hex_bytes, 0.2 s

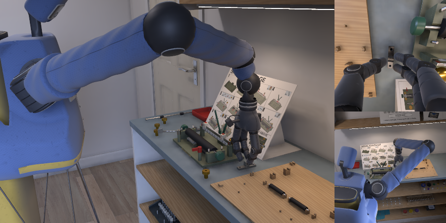R 253 553 1187, 0 100 1, -35 -1 94, 15, tips 0 -20 176, 15 18 178, -15 18 178. Base. Camera 597, -1 30 95, 100 5 0

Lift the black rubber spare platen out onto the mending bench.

8368546617FC7FE7E3E358007D77FF800820801800819800800800800
